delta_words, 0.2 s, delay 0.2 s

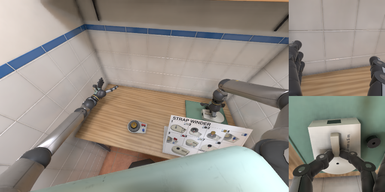R 552 708 391, 25 97 -6, 22 1 97, 7, tips 0 -14 144, 23 97 134, 0 11 146, -23 98 133. L -297 561 589, 42 -3 91, 91 6 -42, 126, tips 0 76 145, 23 -74 147, 0 -74 147, -23 -74 147. Camera 765, 0 77 63, 100 0 0

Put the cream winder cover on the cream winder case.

R left 8 up 42 away 2 ccw 2 close 7t500512495i500491506m500479490r500488508 L right 0 tipaway 0t500500500i500500500m500500500r500500500
